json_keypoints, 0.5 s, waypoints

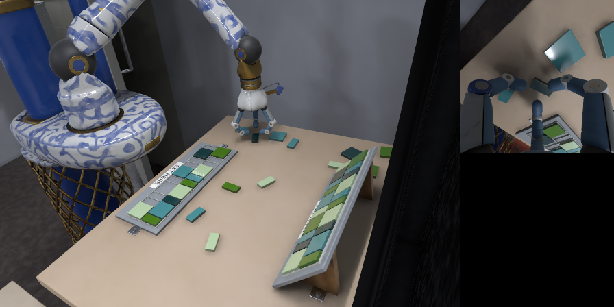R 422 273 18, 1 0 -100, 42 -91 0, 38, tips 0 -27 133, 23 13 132, -23 14 133. Base. Camera 865 -470 523, -50 67 -55, 84 53 -12
{"arm": {"points": [421.0, 272.9, 138.3, 409.6, 299.3, 18.2, 434.1, 247.1, 18.3], "thumb": [0.0, -26.7, 132.5], "index": [23.1, 13.4, 132.5], "middle": [-23.4, 13.6, 132.5]}, "base": [0.0, 0.0, 0.000]}

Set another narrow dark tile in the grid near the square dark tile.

{"arm": {"points": [420.6, 273.4, 127.3, 409.5, 299.4, 7.3, 433.5, 248.2, 7.3], "thumb": [0.0, -24.8, 132.5], "index": [22.1, 12.9, 132.4], "middle": [-22.5, 13.2, 132.5]}, "base": [0.8, 0.4, -0.001]}
